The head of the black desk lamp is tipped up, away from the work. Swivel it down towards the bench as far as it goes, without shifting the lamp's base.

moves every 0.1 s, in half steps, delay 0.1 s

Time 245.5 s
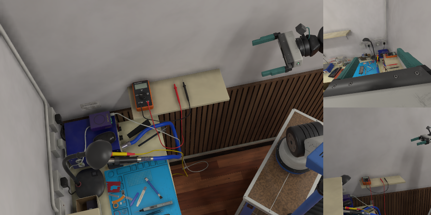C561 R564770439403522487485490598110

hold
R493500497502500499500
R483502492504500495500
R466506484508498490500
R450508477511498488500
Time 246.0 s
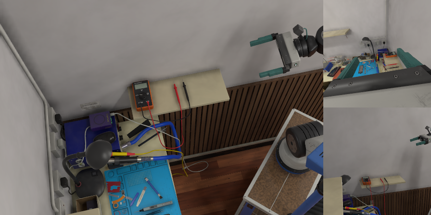C561 R562770437404525488484488598110

R441508474513498487500
R439508470512498485500
R440508472512498485500
R436510470514498484500
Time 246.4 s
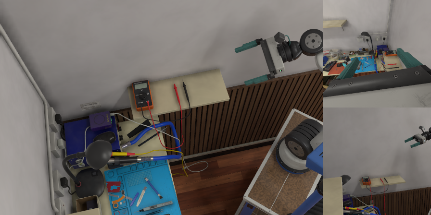C561 R548772431408536489480481596110

R428510468514496484500
R421510465514496484500
R413512460515494483500
R408512456515494483500
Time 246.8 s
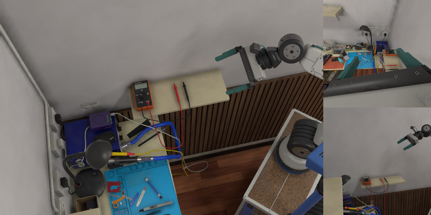C561 R532774424413549491475473593110

R405514458515494483500
R407514457514494481500
R407514457513494483500
R407514457512494485500
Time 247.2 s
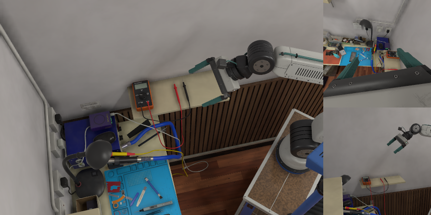C561 R511777414422562493466467588110

R405514458510494486500
R405514458510494486460
R407514457509494487460
R407516457507494489460
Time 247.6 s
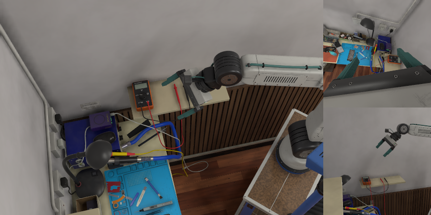C561 R490780405429571496459463583110

R406516460507494489500
R406516460508494490500
R406518460506494491460
R406518460505496492460
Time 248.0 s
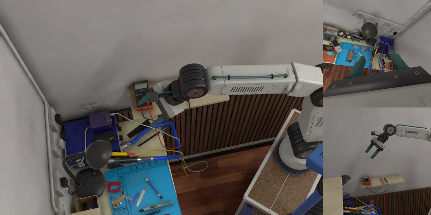C561 R469784395436577497452463579056

R406520460506496494460
R406522460504496495470
R406526463502498496500
R408530466502498496500
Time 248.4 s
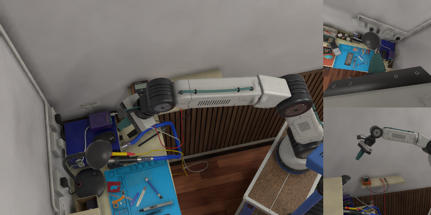C561 R447789387441581498447463576000

R417532470
R431532477502498499500
R454524487
R472520494
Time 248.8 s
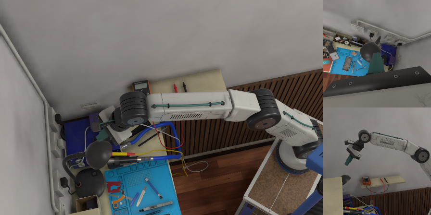C561 R430796381443582499446463575000

hold
R498502501
hold
R500500500
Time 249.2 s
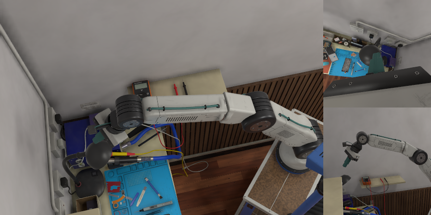C561 R428798380442582499446463575000

hold
R494504499
R489512498499500503500
R480528498
R477536498
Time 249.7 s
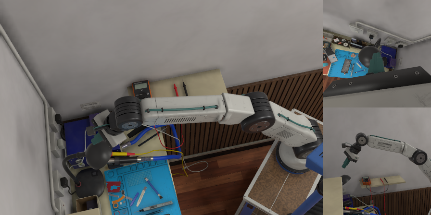C561 R427800380441581498446462575000

R480546498
R489542498
R496534498
R502528499
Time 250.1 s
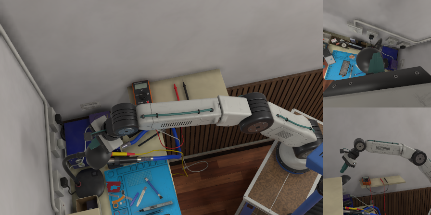C561 R423809380441581499446462575000

R509518499
R513518499
R517528497501500497500
R519540497
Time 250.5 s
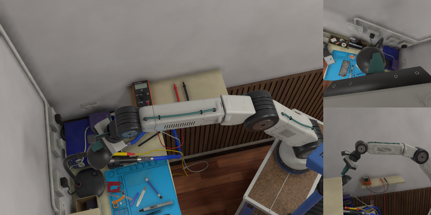C561 R425813379441580498446462575000

R518548498
R518550498501500497500
R515552498500500496500
R511554498
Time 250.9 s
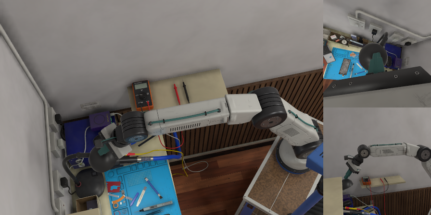C561 R429821378442581498446463575000

R506556498
R501558502501500497500
R497556502
R494554502501500497500
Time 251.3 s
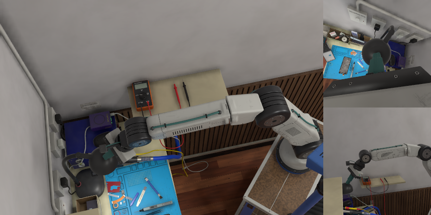C561 R432830378443582498445464575000

R492548503
R490540504502500499500
R492532503
R492524503
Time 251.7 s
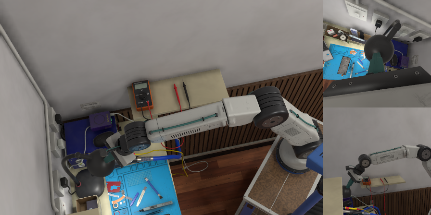C561 R431838378444583498445464575000

R492516503
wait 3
R494512502
R492516503
hold
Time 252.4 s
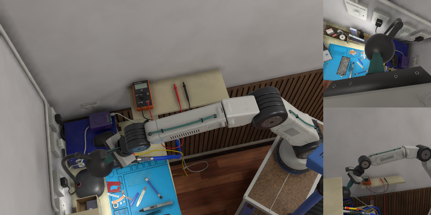C561 R431840378444583498445464575000

hold
R497506502
R504494502500500500540
R515466502500500500540
R527436502500500500540
R533414500501500502540
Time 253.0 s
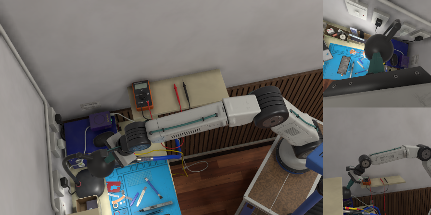C561 R432837378444583498445464575000

R536406501500500500540
R533410500500500500540
R527424502500500500540
R519448500500500500540
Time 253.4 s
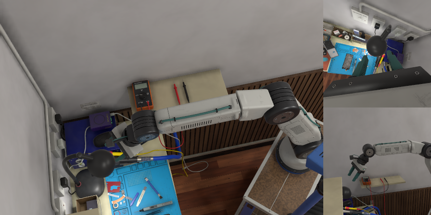C561 R440817379444583498445464575069

R510470501
R503486501
R501494502
hold
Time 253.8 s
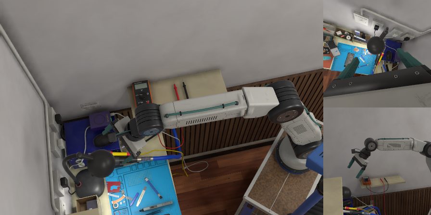C561 R442809379444583498445464575109

hold
hold
hold
hold
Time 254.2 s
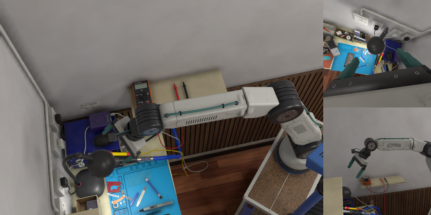C561 R442809379444583498445464575109

hold
hold
hold
hold
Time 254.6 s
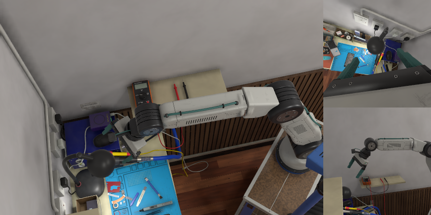C561 R442809379444583498445464575109

done
